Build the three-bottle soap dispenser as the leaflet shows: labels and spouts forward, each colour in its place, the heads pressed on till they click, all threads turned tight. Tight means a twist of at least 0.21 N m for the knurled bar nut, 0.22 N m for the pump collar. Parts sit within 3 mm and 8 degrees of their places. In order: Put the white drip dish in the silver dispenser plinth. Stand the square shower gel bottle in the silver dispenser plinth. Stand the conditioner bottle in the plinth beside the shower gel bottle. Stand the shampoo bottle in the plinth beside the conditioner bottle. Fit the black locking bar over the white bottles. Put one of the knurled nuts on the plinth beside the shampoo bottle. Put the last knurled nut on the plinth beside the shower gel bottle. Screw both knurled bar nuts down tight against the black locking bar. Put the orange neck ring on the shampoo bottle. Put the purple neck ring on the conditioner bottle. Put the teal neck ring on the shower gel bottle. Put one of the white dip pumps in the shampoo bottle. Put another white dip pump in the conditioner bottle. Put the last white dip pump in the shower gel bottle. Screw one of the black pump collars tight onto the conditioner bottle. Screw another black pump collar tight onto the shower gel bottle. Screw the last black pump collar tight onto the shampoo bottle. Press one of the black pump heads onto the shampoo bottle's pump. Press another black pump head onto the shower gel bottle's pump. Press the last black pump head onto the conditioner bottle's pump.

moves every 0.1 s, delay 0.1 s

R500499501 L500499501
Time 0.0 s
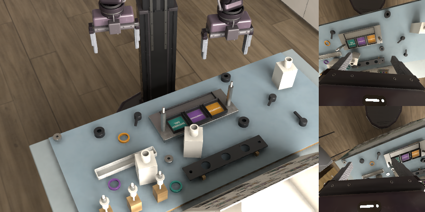C548 R468700493500600500599500516110e408603533 L546699484500600500599500516110e596614537

B502498505
B507492519
L501500501 B515486537
L500501499 B521480551
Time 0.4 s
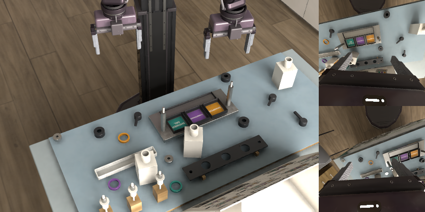C548 R471699489500600500598500522110e410603524 L550698484500600500598500521110e597614539

B525477559
B526476562
B524478558
B519482548
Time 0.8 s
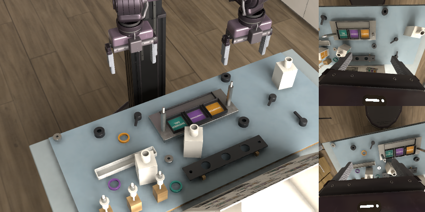C548 R484700470500600501592500539110e417603496 L562699480500600501592500539110e598614545

B513487534
R501498506 B506494516
hold
hold
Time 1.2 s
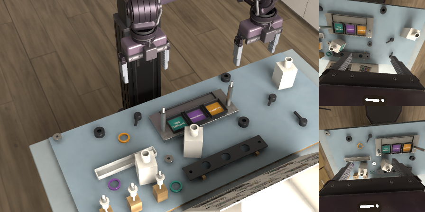C548 R489700466500600500589500545110e421603487 L567699481500600500590500545110e599614548

hold
hold
hold
hold
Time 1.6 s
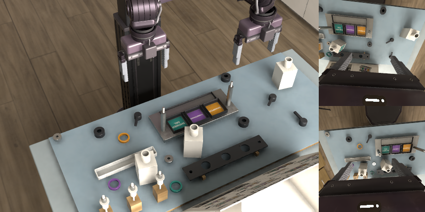C548 R489700467500600500590500545110e421603487 L567699481500600500590500544110e599614547

hold
hold
hold
hold
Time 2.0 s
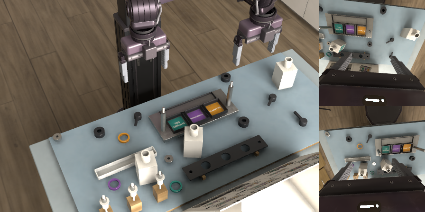C548 R489700467500600500590500545110e421603487 L567699481500600500590500544110e599614547

R500499500
R498499498
R495498495499501500500
R491496491498501499500
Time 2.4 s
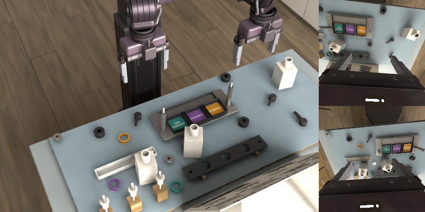C548 R488700465500600500590500544110e420603487 L567699481500600500590500544110e599614547

R488494488497501498500e491499506
R486493485497502498500e490498508
R483492482497503498500e489499508
R479492480496502498500e486501510
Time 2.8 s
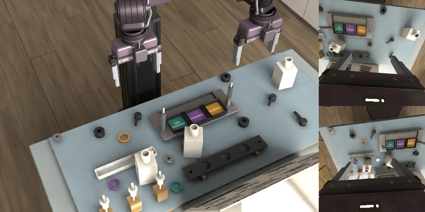C548 R482697458503600496591499541110e414603491 L567699481500600500590500544110e599614547

R475492478496502498500e483502511
R472492478496503497500e481504512
R470492479496503497500e480506513
R468494480496502497500e480508513
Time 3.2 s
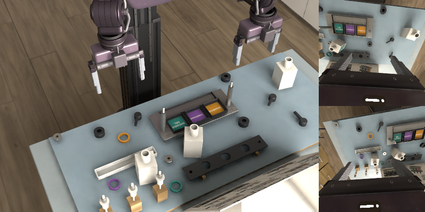C548 R470694448507599490592497538110e404606497 L567699481500600500590500544110e599614547

R466496482497502496500e479510513
R465499483497501496500e478513513
R465503486497500496500e478516513
R466506489497500496500e478519512
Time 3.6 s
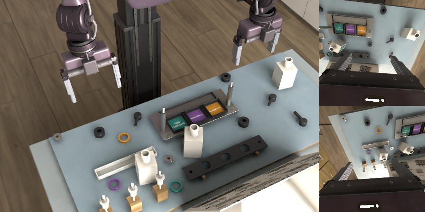C548 R455694440514598485592492537110e393612504 L567699481500600500590500544110e599614547

R469510492498499495500
R472515494499497495500
R477520497499495495500e484527505
R483524499499494495500e485532502
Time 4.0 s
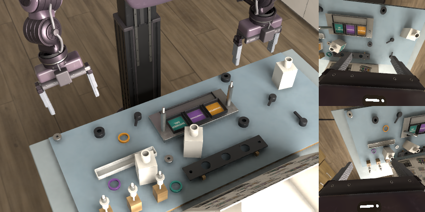C548 R442701436523596484590485542110e384623509 L567699481500600500590500544110e599614547

R490527502500492495500e488533499
R496530503500490496500e491534495
R503532505500488496500e494535492
R509532506500486496500e497535489
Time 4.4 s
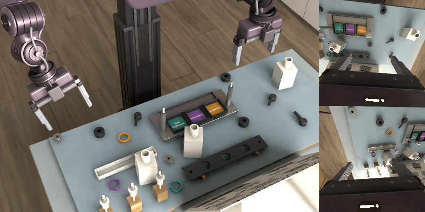C548 R440714437532594489581479555110e379637508 L567699481500600500590500544110e599614547

R515532506500484497500e500534485
R519531506499483498500e503532482
R522530508498481498500e507528481
R525526507497480499500
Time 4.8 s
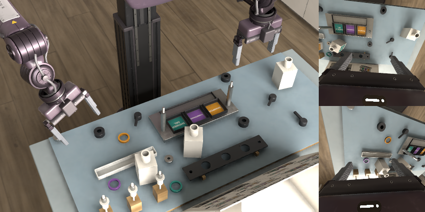C548 R448728439538592497562476575110e381650502 L567699481500600500590500544110e599614547

R525524507497479500500
R524522506497478501500e515520476
R523519505496478502500e517513475
R521516503495478504500e518504475
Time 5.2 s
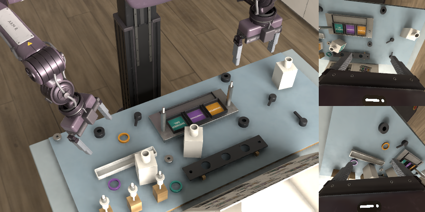C548 R459739441537593506534481592110e387658493 L567698481500600500590500544110e599614547

R517514503495478505500e519502477
R513511501495478505500e520498476
R509509499495480506500e520496478
R506506496494481506500e519496480
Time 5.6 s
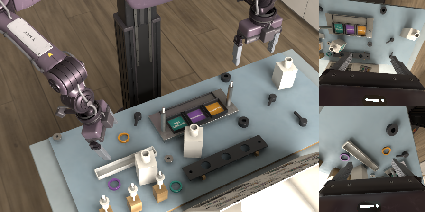C548 R465744440527596509503490599110e394657484 L567699481500600500590500544110e599614547

R503504496494482507500e518493482
R500502495495483507500e517491486
R498500493495484507500e516490486
R496499492495486507500e515489488
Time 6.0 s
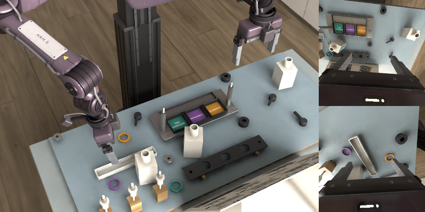C548 R465746437514599507477496597110e401653478 L567699481500600500590500544110e599614547

R495498491495488506500e514489491
R494497492496490506500e514489491
R494496493497492506500e513492492
R495496494497493505500e510493494
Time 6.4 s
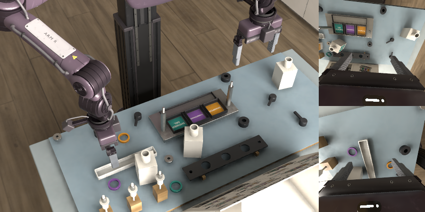C548 R462745433504600503462499593110e405648475 L567699481500600500590500544110e599614547

R496497495497494504500e509495495
R498497497498496502500e507495496
R498498499499498501500
hold
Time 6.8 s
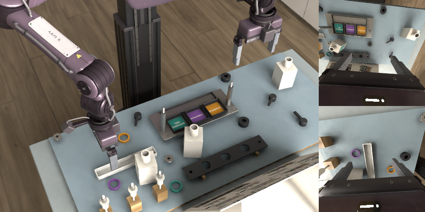C548 R461744431500600500456500590110e407646474 L567698481500600500590500544110e599614547

hold
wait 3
R501498503
hold
hold
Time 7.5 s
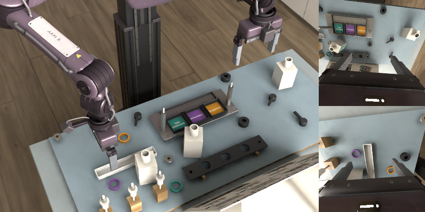C548 R461744431500600500456500590110e406646474 L567699481500600500590500544110e599614547

R517502510500500500460 L509504509500515500500e499492508
R532507517500500500460 L518509517500529500500e504490516
R529514516500500501460 L522510521500534500500e509496518
R518519510 L522511521500535500491e510499517
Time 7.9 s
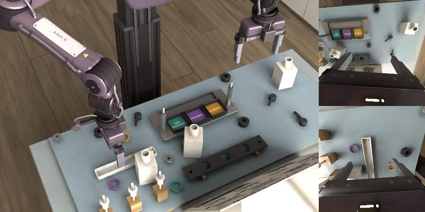C548 R469746435500600500456500590110e412647470 L571701485500600500598500518110e601611553

R507514505 L520511520500535500500e509500516
R501504502500500499460 L519510519500534500476
R499499501500500499460 L519510520500534500500e514509516
R499499501500500500460 L520509520500534500461e514510516
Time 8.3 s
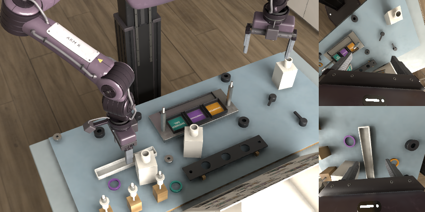C548 R472751437500600500456500590070e414649470 L581706493500600500594500465106e607613562

R501499501499500500460 L520510520500534500500e513511515
R501499501499500500460 L521511519500535500472e513513515
R500499501500500500460 L521511519500535500500
L520510519500534500489
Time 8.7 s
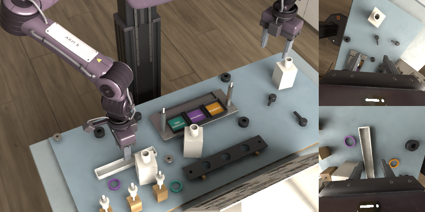C548 R472751437500600500456500590036e414649470 L590711501499600500563500422056e612617570

L519510520500535499500e509511516
L519511520500535499500e512517517
L520512519500534500500
L520512519500534500500
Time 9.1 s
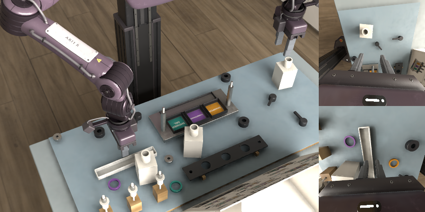C548 R472751437500600500456500590018e414649470 L598716509500600500515500401046e617623579

L519512519499535500500e507516518
L517513517499534500500e507519517
L514517514500529499500e506519509
L510519510500522499500e505515504
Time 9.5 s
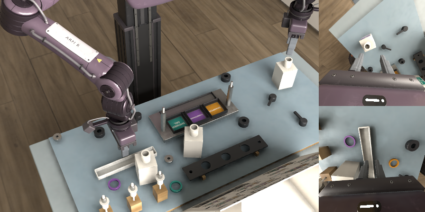C548 R472751437500600500456500590018e414649470 L607722517499600499465499406046e620631587

L504512505500512500500e502507499
R499500501 L501504502
hold
L499498501
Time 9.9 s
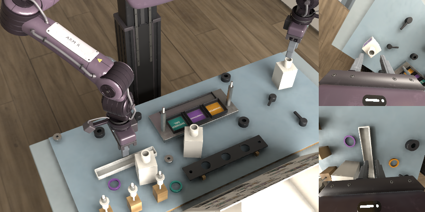C548 R472751437500600500456500590018e414649470 L609727519499600500451500413046e621633588

hold
hold
hold
R499500500 L499499502
hold
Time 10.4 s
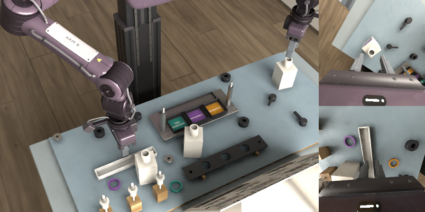C548 R472751437500600500456500590018e414649470 L609727519500600500451500413046e621633588

R499499501
hold
hold
R499513502
R499525502500499500500
